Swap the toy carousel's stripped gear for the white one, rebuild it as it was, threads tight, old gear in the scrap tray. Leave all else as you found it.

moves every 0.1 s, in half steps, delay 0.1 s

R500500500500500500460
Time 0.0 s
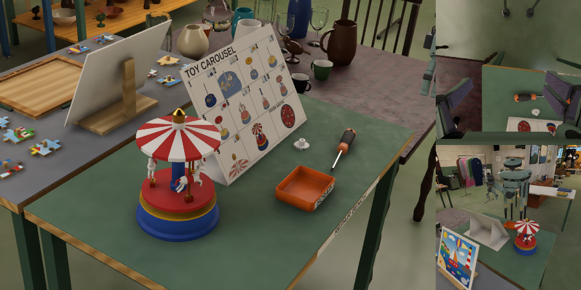C531 R647657593500600500453500412120e733621607

R493498497500510500460e490506509
R482496490500526500460e477506514
R472496484500544500460e465502516
R465494479500556500460e458494513
R462492477500560500464e454492511
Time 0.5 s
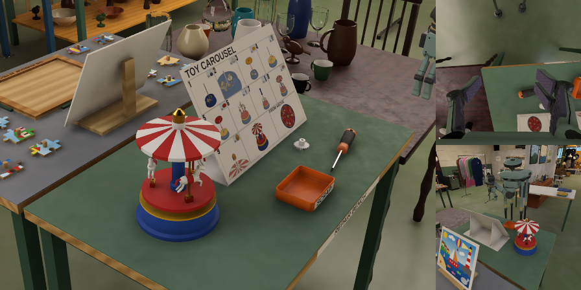C531 R643656590500600500433500426092e728621609

R460490477500564500500e449496513
R462492477500562500500e452494510
R460492477500564500500e451492508
R458492476500564500500e456482501
R460492477501564503500e457484499
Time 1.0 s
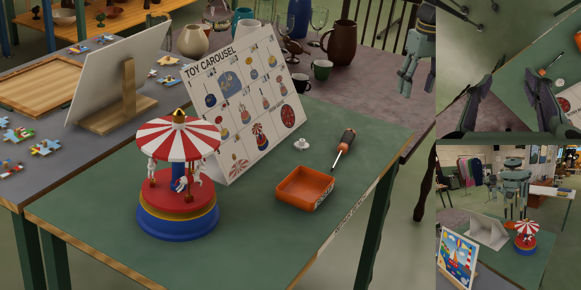C531 R631654583501600500402501482060e713618612

R459490474501564503500e456482497
R458490471499564502500e451486497
R458490471500564500500e448494500
R460490472500564500500e446496499
R459490474499564502500e449496498
